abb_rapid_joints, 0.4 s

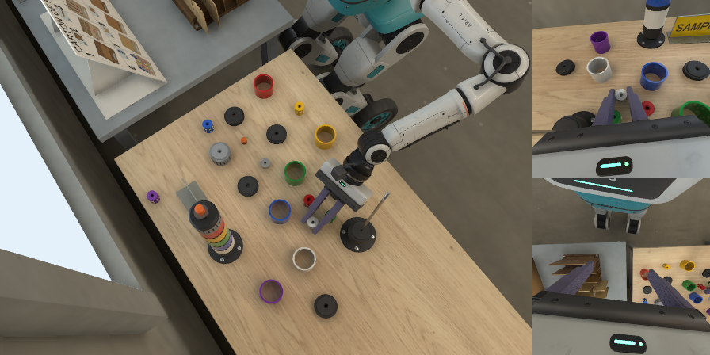R joints 128 4 -83 90 -51 98 -89, 300 52 298, 0 0 -100, 0 100 0, 128. L joints 77 101 -97 104 -125 31 45, 463 618 24, 67 24 -70, 34 -94 0, 27. Torso joints 201. Base. Camera 632 824 1132, -10 -31 -94, -91 41 -4
T_ROB_R: MoveAbsJ [128.4,4.0,-82.6,89.8,-51.2,98.3,-88.6], vmax, fine, tool0;
T_ROB_R: g_MoveTo 128.0;
T_ROB_L: MoveAbsJ [76.5,101.2,-97.2,103.6,-124.7,30.6,44.8], vmax, fine, tool0;
T_ROB_L: g_MoveTo 27.2;
Set_torso [200.6];
Set_base [0.0,0.0,0.0];

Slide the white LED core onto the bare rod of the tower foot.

T_ROB_R: MoveAbsJ [128.4,4.0,-82.6,89.9,-51.2,98.2,-88.6], vmax, fine, tool0;
T_ROB_L: MoveAbsJ [82.6,104.7,-92.9,107.9,-118.2,40.6,38.7], vmax, fine, tool0;
T_ROB_L: g_MoveTo 21.9;
Set_torso [201.4];
Set_base [0.1,0.0,0.0];
